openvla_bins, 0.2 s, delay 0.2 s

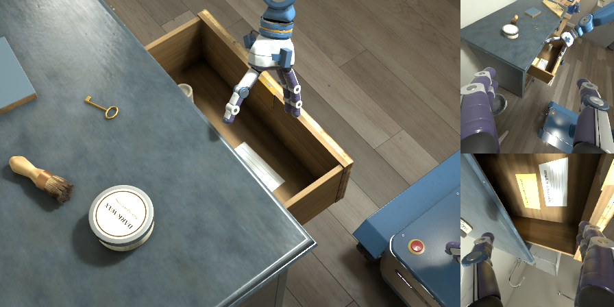R 61 -77 1319, -12 91 40, 80 -15 58, 126, tips 0 -80 143, 12 74 147, -12 74 147. L 325 65 911, -66 -10 75, 49 -82 31, 126, tips 0 75 145, 12 -74 147, -12 -74 147. Camera 1288, -1 -51 -86

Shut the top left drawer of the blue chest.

138 120 149 127 133 128 254 128 128 128 128 128 128 128 128 128 128 128 128 128 128 128 255 128 128 128 128 128 128 128 128 128
